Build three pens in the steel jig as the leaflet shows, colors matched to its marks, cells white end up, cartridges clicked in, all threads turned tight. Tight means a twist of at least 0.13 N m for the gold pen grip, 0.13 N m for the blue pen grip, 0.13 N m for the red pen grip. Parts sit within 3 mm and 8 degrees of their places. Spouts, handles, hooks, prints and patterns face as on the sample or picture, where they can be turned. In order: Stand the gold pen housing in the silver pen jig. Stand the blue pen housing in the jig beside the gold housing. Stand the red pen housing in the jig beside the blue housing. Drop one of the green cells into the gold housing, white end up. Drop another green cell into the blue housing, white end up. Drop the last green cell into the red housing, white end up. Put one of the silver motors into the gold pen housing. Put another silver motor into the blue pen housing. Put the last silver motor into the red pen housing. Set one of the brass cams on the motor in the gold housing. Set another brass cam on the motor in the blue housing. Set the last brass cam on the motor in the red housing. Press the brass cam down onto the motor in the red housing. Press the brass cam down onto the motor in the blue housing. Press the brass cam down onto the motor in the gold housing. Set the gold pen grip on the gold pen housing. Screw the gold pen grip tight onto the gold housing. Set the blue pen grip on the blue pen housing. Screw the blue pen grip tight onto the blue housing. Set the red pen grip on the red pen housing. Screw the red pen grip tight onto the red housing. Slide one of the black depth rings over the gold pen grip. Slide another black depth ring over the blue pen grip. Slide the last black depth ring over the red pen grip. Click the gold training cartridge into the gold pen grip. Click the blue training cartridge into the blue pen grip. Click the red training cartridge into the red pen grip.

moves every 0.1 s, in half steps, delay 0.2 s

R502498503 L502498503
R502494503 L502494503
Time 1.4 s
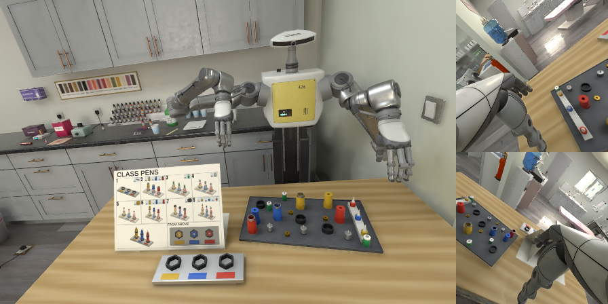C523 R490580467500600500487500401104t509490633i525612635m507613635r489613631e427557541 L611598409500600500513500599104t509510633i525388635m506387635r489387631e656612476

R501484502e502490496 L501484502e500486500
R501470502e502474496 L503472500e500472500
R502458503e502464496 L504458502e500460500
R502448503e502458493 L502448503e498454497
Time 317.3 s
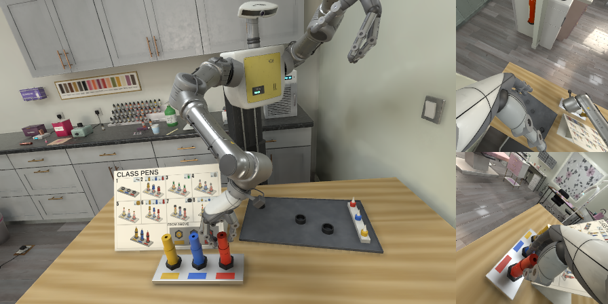C523 R481620372500600500406500466029t515528634i526573635m506573635r489545564e460524437 L562502401433573512447441562104t509510633i525388635m506387635r489387631e591488494

R502496503499408498500
R501496502499406498500r500499503
R500496503500406500500r500499504
R499496506500408500500r500499504
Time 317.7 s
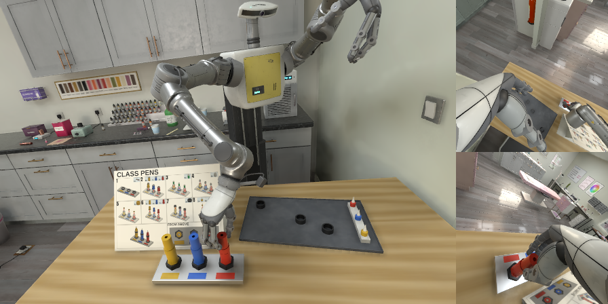C523 R482620372500600500441500419029t515528634i526573635m506573635r489544567e446516442 L563502401433573512447441562104t509510633i525388635m506387635r489387631e590487494

R499496506500408497500
R500496503500410497500e469486519
R497496500499442498500r500500501
R500494497498476497500
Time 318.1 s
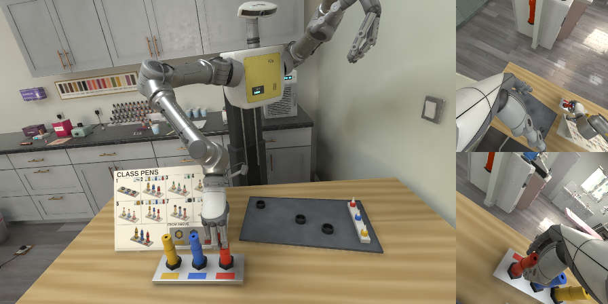C523 R482621373499600501505501400029t515528634i526573635m506573635r489543570e436513447 L562502401433573512447441562104t509510633i525388635m506387635r489387631e591488494

hold
hold
R499498506500496500500t500501500i500499500m501499500
R499496506500492500500t501504500i500495500m501495500
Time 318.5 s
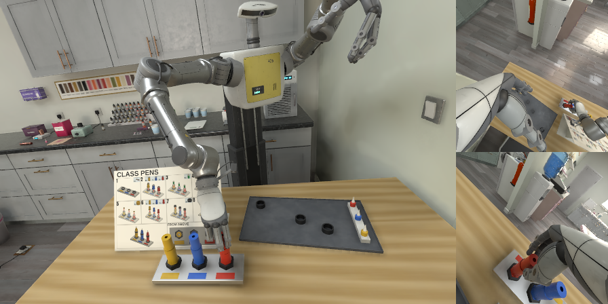C523 R482620372500600500516500401029t515528634i526573635m506573635r489543571e435512448 L563502401433573512447441561104t509510633i525388635m506387635r489387631e591488494

R500496503500492500500m500495500
Rt501504500i500495500m500495500
Rt500501500i499499500m500499500
Rt501508498i499497499m500497498r500500499
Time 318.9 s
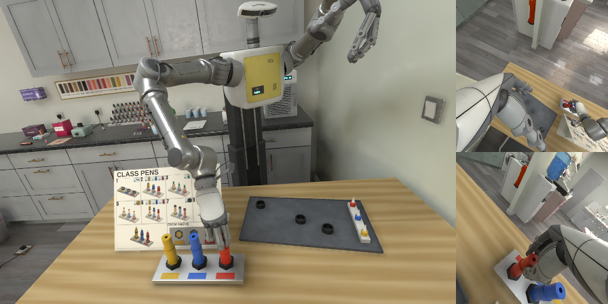C523 R481620372500600500520500402023t515530634i526569636m507569636r489543571e435512448 L563502401433573512447441562104t509510633i525388635m506387635r489387631e591488494

R502498506t502517495i499493498m499493497r500500497
R502498506500502500500t502522493i499490497m499490496
R502498506500508500500t502521493r500500497
R502498506500520500500t502521493i498489496m500490496r500500497
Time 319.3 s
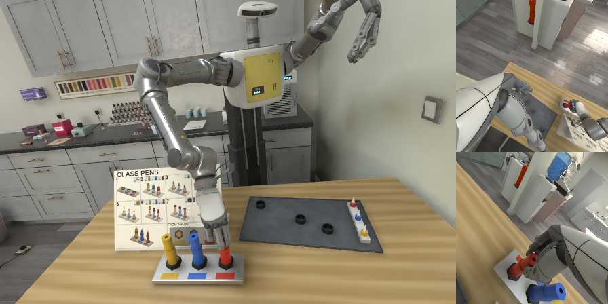C523 R481620372500600501520501402020t516532634i526569635m506568635r489543569e435512448 L563502401433573512447441562104t509510633i525388635m506387635r489387631e591488494

R502498506500554500500t501520493r500500497
R502498503500586500500t501520494r500500497
R501498502498604501500t501520494i498489497r500501497
R502498503500610503500t501520494r500501497
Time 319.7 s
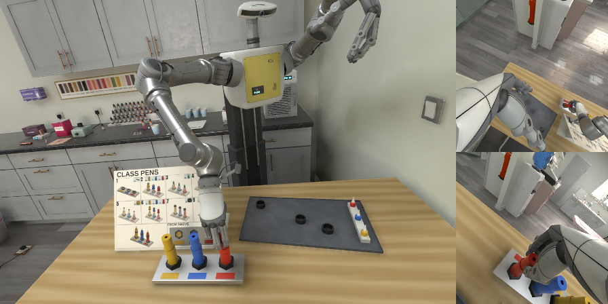C523 R481620372501600500475501403020t516532634i526568635m507568635r489543565e438513446 L563502401433573512447441562104t509510633i525388635m506387635r489387631e591488494

R502498503500612503500t501521494r500501497
R500498503500612503500t501521494r500501498
R500498503501612502500t501521494
R499498506501612502500t501521493r500502499
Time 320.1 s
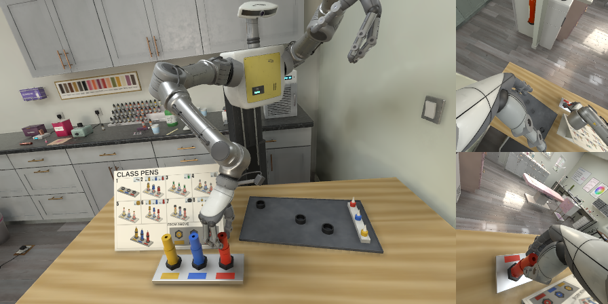C523 R481620372501600499418500443020t516532634i526568635m507568635r489545561e452519440 L563502401433573512447441562104t509510633i525388635m506387635r489387631e591488494

R499498506501612502500t501521493
R501500504501606502500t501521493
R502500506501570502500t501521493
Rt501520493
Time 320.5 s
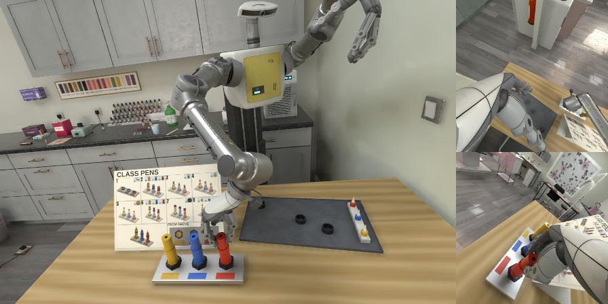C523 R481620372500600500402500519020t516532634i526568635m507568635r489547560e469531436 L563502401433573512447441562104t509510633i525388635m506387635r489387631e591488494

R498498507500504500500t501520493
Rt501520493
Rt501520494
Rt500517495i498491497m500493497
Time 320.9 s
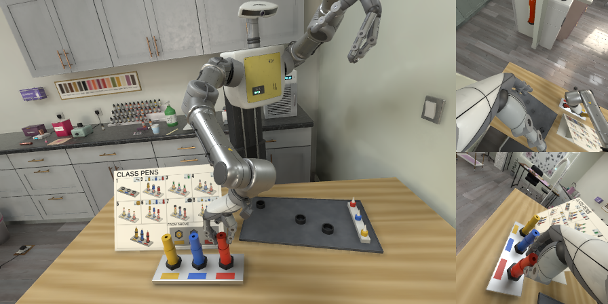C523 R481620372500600500405500531020t516532634i526568635m507568635r489547560e472533436 L563502401433573512447441562104t509510633i525388635m506387635r489387631e591488494

R502498503500502500500t500506498i499497499m500497499
R501498504500506500500t500499500i500501500m500501500
hold
Ri500501500m500501500
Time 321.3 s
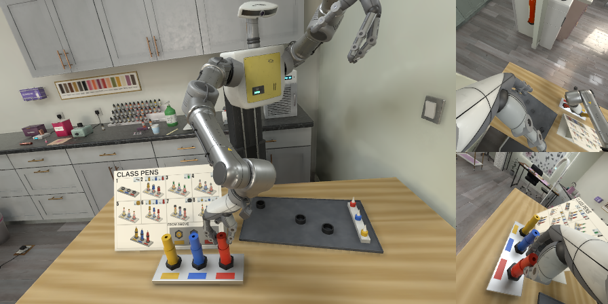C523 R481620372500600500405500532022t515531634i526569635m507568635r489547560e473533436 L563502401433573512447441562104t509510633i525388635m506387635r489387631e591488494

Rt500500499i500501500m500501500
R501498504500496500500t500498500i500503500m500503500
R500498503500466500500t500498500m500503500
R500496503498430501500t500498500
R501494504498410501500
